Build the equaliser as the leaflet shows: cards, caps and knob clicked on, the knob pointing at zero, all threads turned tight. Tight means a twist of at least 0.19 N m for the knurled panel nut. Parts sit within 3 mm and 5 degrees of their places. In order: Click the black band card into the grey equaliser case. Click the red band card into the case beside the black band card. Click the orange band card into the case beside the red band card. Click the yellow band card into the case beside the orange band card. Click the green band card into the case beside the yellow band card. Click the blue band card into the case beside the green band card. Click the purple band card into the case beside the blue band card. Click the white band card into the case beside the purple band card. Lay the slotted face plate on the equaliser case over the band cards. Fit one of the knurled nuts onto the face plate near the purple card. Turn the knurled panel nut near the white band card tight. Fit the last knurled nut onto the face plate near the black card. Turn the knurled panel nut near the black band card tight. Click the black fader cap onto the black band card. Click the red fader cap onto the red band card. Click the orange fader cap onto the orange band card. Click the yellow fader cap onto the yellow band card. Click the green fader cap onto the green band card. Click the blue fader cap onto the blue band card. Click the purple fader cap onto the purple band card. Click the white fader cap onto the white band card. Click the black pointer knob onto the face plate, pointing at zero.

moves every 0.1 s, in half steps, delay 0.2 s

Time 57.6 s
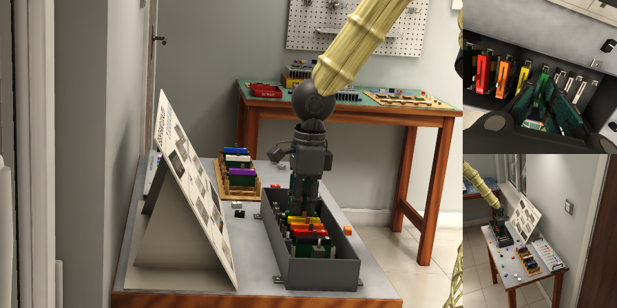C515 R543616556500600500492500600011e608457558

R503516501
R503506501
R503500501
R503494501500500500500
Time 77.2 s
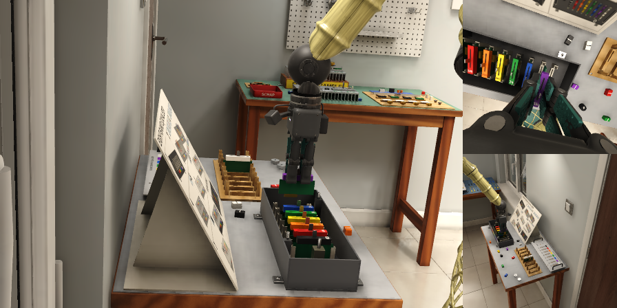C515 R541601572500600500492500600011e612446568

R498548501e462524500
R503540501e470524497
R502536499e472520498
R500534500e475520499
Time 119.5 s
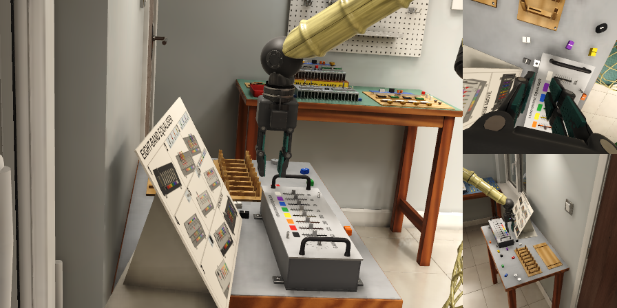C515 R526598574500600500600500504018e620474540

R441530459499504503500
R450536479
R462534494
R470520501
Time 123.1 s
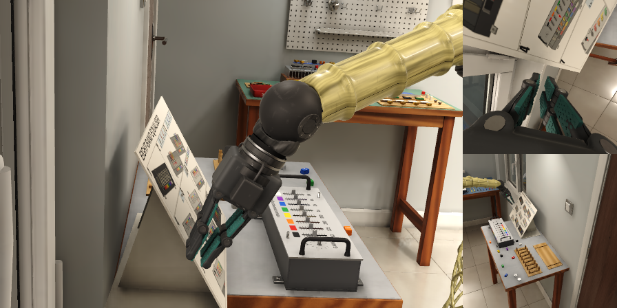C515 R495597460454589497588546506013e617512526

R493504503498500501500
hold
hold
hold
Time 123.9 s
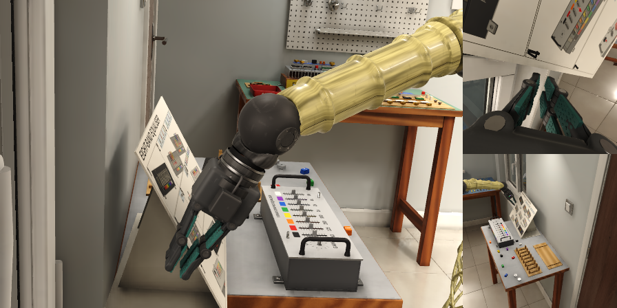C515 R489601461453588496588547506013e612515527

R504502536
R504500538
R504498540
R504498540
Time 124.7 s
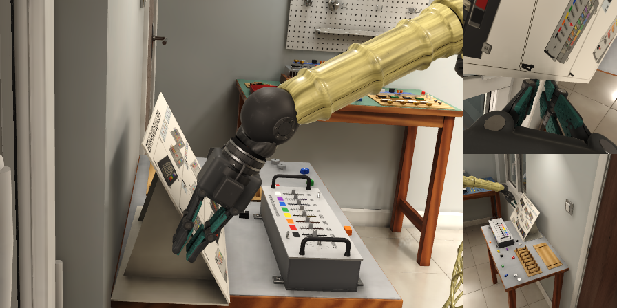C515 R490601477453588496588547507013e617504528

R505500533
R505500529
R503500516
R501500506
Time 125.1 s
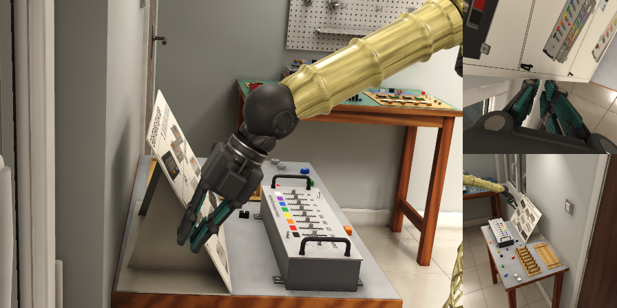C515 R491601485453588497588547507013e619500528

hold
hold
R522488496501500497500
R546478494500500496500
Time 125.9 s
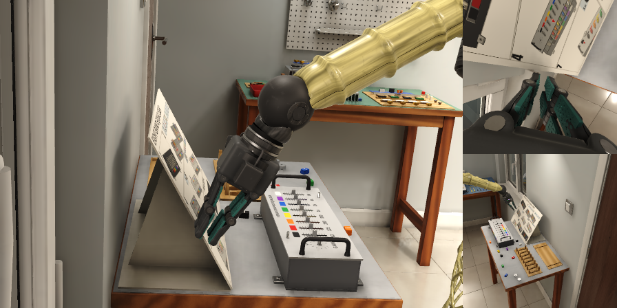C515 R499598486456590497589544507013e625493529

R575482584506462471500
R575484598509454467500
R574488605513452467500
R572490605516452468500
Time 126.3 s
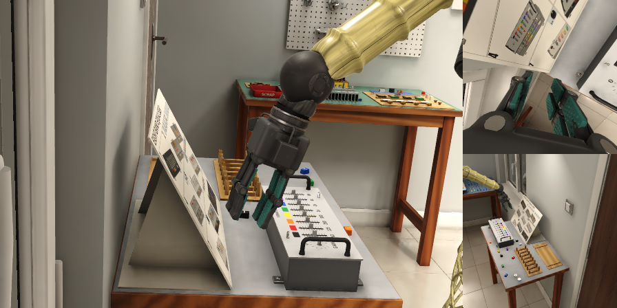C515 R515593498471595493592530525038e623470541

R561486593514458473500
R546480574512468479500
R527470547509478487500
R512462534506484493500
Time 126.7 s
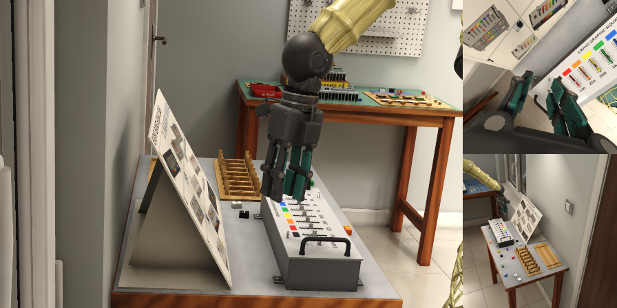C515 R530590520494600496582507557038e615453559

R507476548504478498500
R506500574502466499500
R507516600500454500500
R506522616500444500500
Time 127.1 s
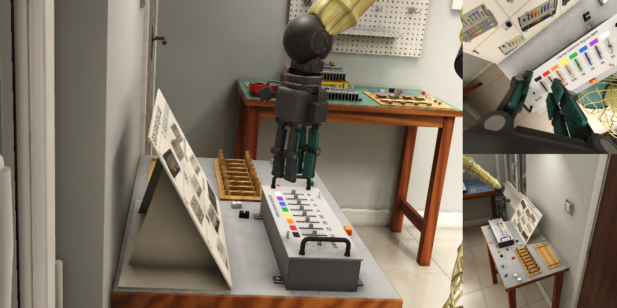C515 R534584530499600500571500570038e615446567

R510524624502440499500
R512524625502440499500
R511526623500442500500
R510526624500442500500
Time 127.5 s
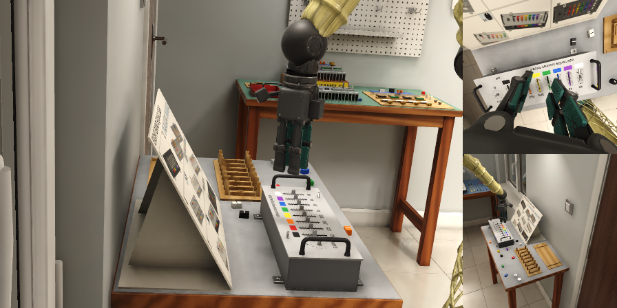C515 R535589555500600500538500593038e604438586

R511524623502442499500
R511524623502442499500
R511524623503442501500
R510524624503442501500
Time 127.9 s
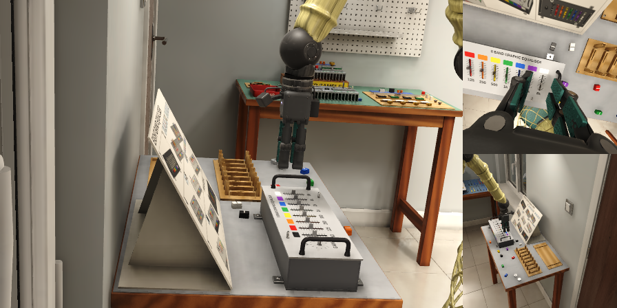C515 R537594582500600499494501600038e592434611

R508524625503440501500
R510526624501442502500
R510526626500442500500
R509524626503442501500
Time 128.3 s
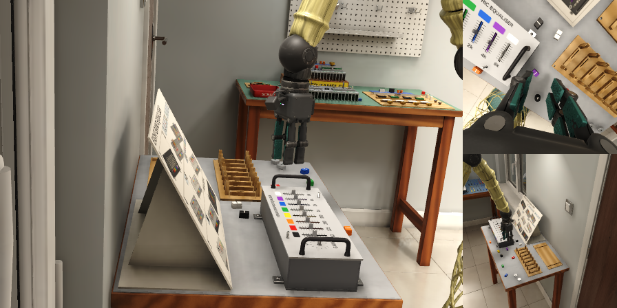C515 R539600609500600500451500587038e584434634

R508524625503442501500
R508524620503442501500e496514586
R508520611503450501500e499510549
R507516599504456503500e500504518
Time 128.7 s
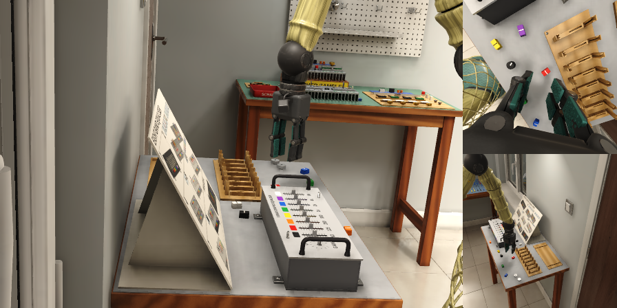C515 R541606637500600499418501557038e581437660

R505514590504458503500e496504502
R503514587504462500500e493506499
R502516585503464501500e490508502
R504514578503464501500e490510502
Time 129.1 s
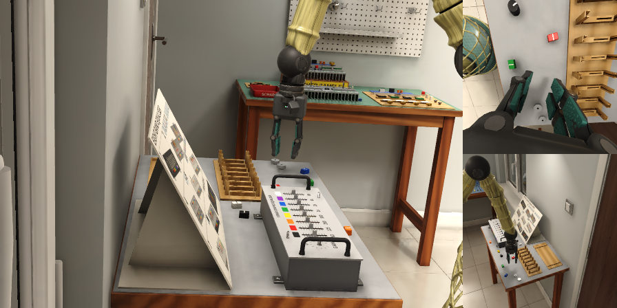C515 R543611659500600499403500523038e580439670

R504510565503470501500e490508502
R504506547503478501500e491506500
R502502523e496504495
hold
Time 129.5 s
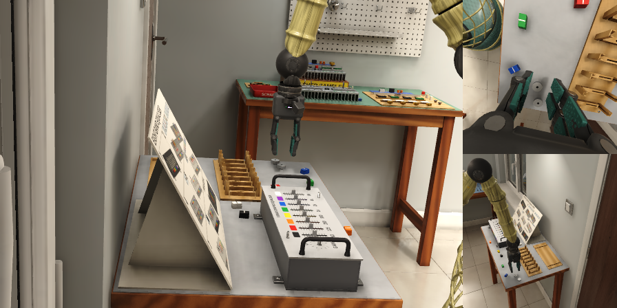C515 R544614676500600499400500498038e578441672

hold
hold
hold
R501518502500498500500
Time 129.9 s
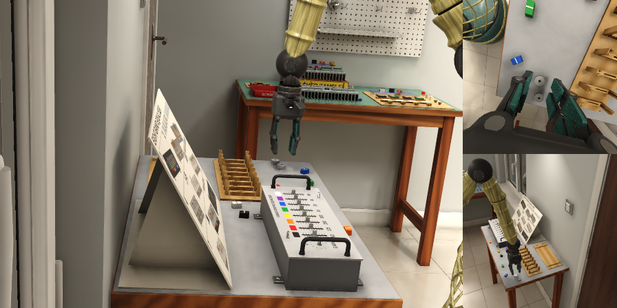C515 R544614678500600500400500493038e578442672

R501536502
R501542502
R500538500
R501530497
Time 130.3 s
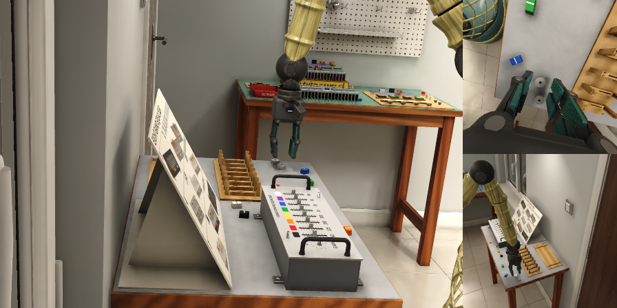C515 R544618679500600500400500492038e575445673

R502520499
R504510498
hold
R500500500
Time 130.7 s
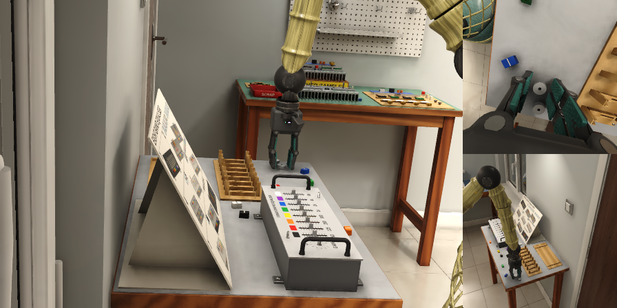C515 R544625679500600500400500492038e569451674

R500498500500500500462
hold
hold
hold
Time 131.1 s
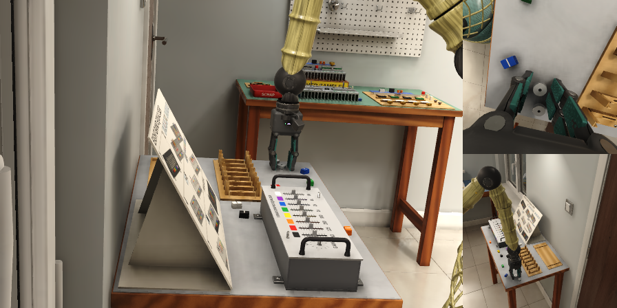C515 R544626679500600500400500492034e569451674

hold
hold
hold
R505492478500492500500
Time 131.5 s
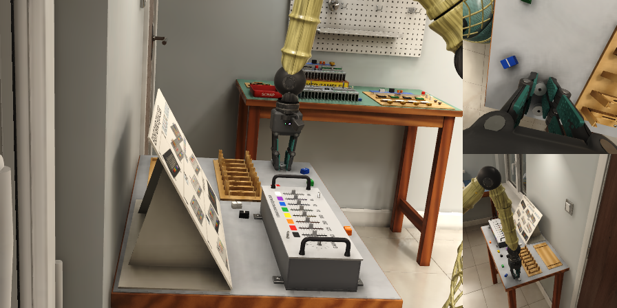C515 R544626679500600500400500492020e569451674

R506484451500480500500
R509472421500470500500
R512464399500462500500
R514460389498456501500
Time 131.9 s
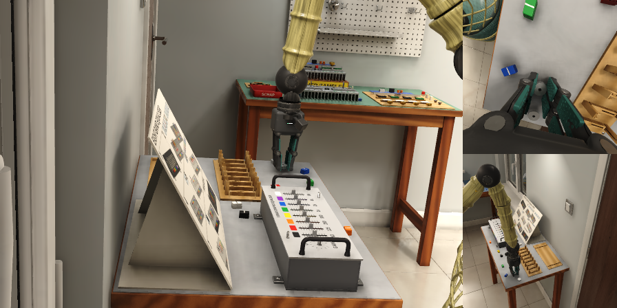C515 R544624672500600500402500482020e569449670

R514460385498454501500
R513462386498454501500
R512464384497454499500
R514462383499454498500e535472437
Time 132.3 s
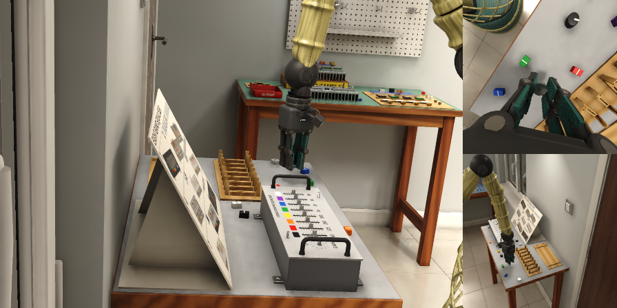C515 R547615647499600501413500451020e574442653

R514460385500456500500e535474439
R514460385497454499500e535476453
R512462384497454499500e533480462
R510462385497454499500e530484470
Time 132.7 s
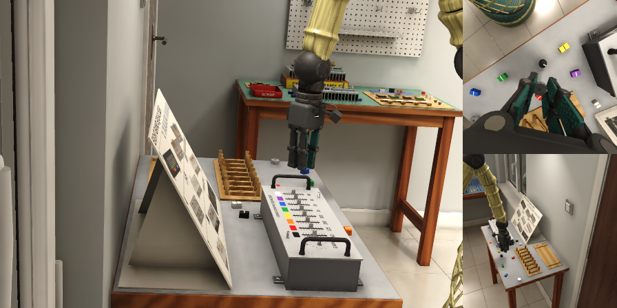C515 R550607622500600501435501424020e582436637

R512460384497456499500e527486476
R513460386497456499500
R511466391498456501500
R508488408498464501500
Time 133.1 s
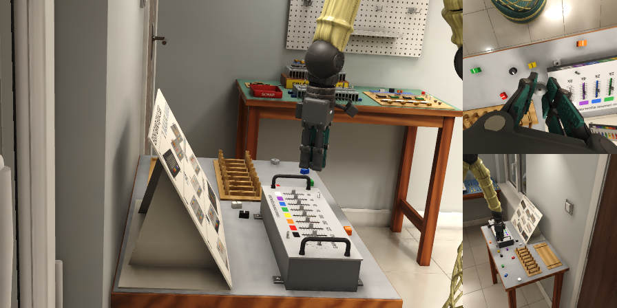C515 R553599596500600501465501406020e589432627

R507510430497474499500
R502530457497484499500
R500536482497492499500
R499524494
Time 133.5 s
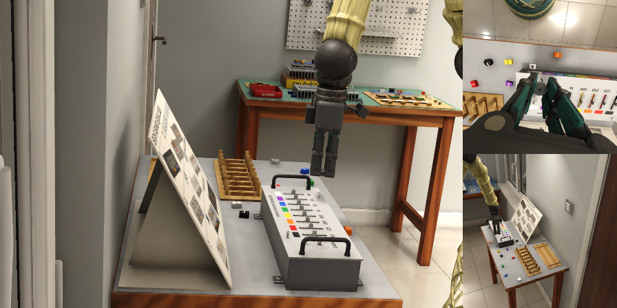C515 R555599578500600501489501401020e590433620

hold
hold
hold
R500500500
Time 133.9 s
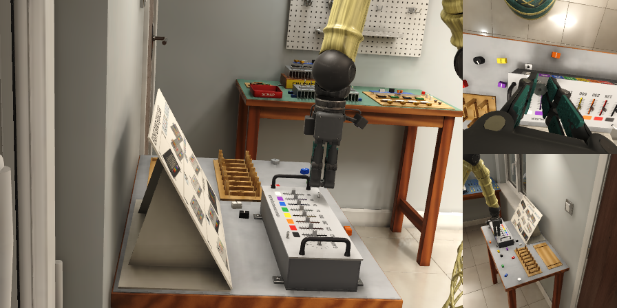C515 R555603577500600500491500400020e586436617

hold
R500500500
R497504504499500489500
R492512506499500478500
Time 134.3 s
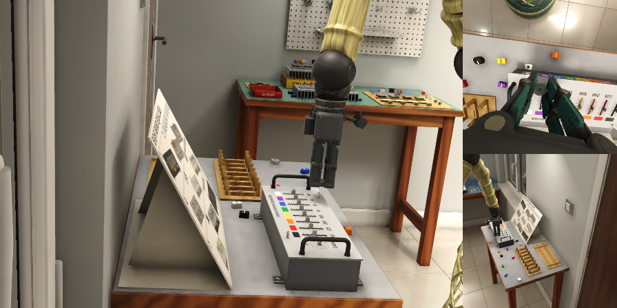C515 R555603577500600500491500400020e586436617

R489518510497500479500
R492520506498500486500
R500514500498500492500
R505510497501500497500
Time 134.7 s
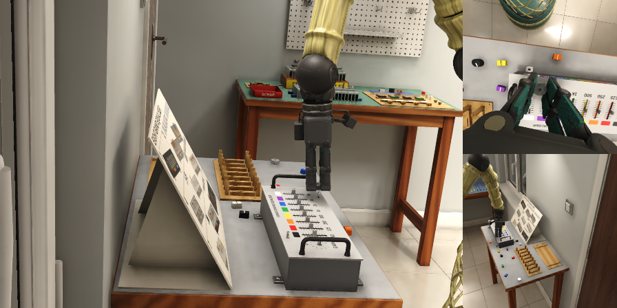C515 R553606579513599498491500400020e575442627

R508508498
R508510498
R511510499501500502500
R513510500501500506500
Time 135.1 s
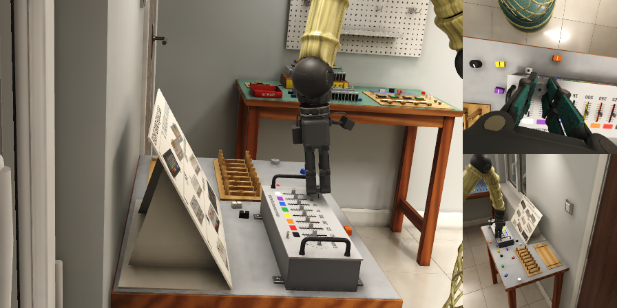C515 R553607578515599499491500400020e572445630

R513514500501500517500
R507510501504500527500
R504504500504500518500
hold
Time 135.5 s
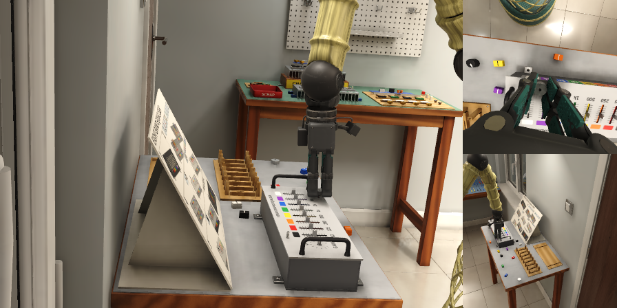C515 R554609578506600499491499400020e576442623

R503500501500500500500
hold
hold
R503506501
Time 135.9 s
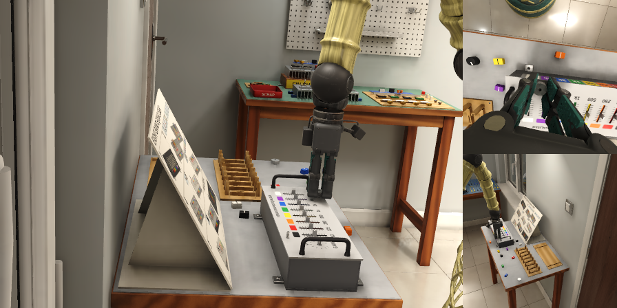C515 R555610578500600500491500400020e582440613

R503510501500508500500
R503510501500546500500
R503512501499586498500
R501512502501604497500e525502444
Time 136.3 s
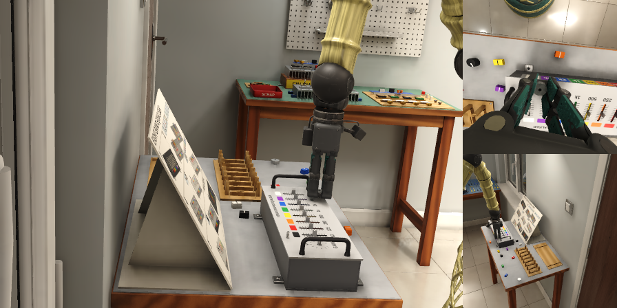C515 R555610578500600500484500401020e582440612

R502512504502608499500e527504441
R502512504502606499500e526506443
R502512504502608499500e525508444
R502510504502608499500e525508444
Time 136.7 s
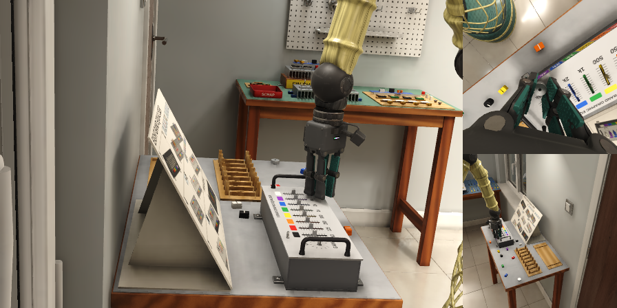C515 R555610578500600499420499440020e588439604

R502510504502610499500e526510443
R503510505502610499500
R503510505502608499500
R501510506504608498500
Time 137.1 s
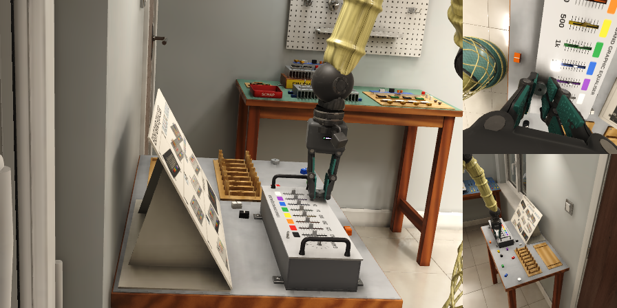C515 R555610578499600499402500518020e594439594

R501510506504608498500
R503510505502608499500e538526427
R502510508502608499500e543530422
R502510508502608499500
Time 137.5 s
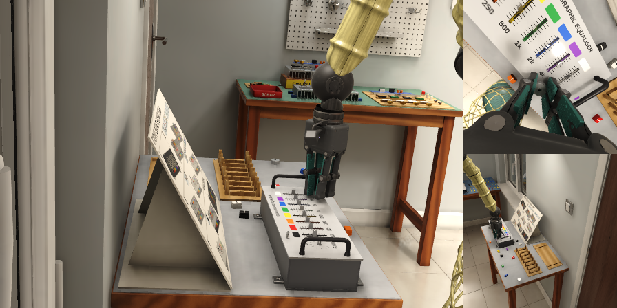C515 R555610577500600499445500584020e602441582

R502510508504610498500
R502510508504610498500
R502510510504608500500e550552419
R502510510504608500500e549556422
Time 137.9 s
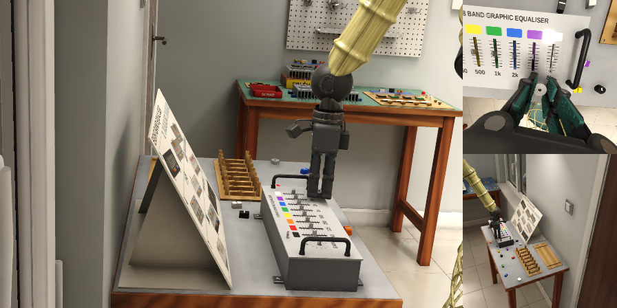C515 R555610577500600499523501597020e612447567

R502510510504608500500e545556426
R502510510504608500500e539556433
R502510510504610500500e536556441
R502510510504608498500e533554447
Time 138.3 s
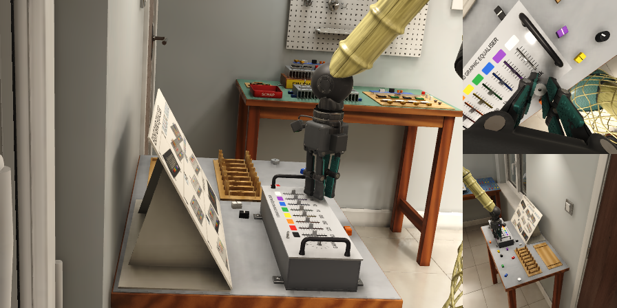C515 R555610577500600498586501550020e622456553

R502510510504608498500e528552451
R503510512504610500500e524550458
R503510512504606500500
R502510510504586500500e499512494
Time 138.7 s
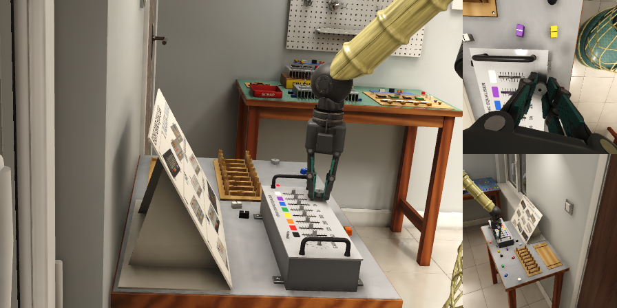C515 R555610577500600498596500472020e629465543

R502510510504562498500e481486516
R501510511502534499500e482488513
Re490500502
R502510510
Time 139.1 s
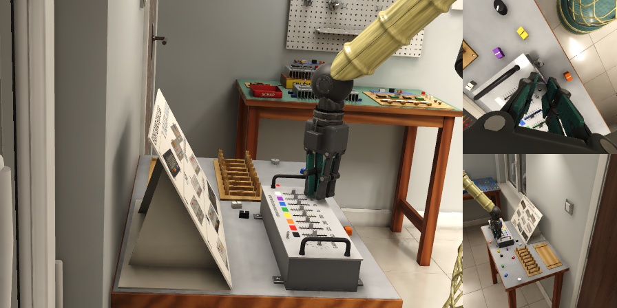C515 R555610577500600499566499425020e630466542

hold
hold
R502504510e495498504
R502500510504502498511e492490511
Re496492506
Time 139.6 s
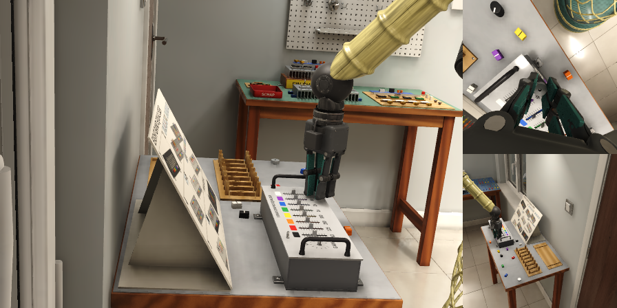C515 R555610577500600498564499424020e629465543

R502498508503500501500
hold
R502498499503492501500
R500498500500454500500
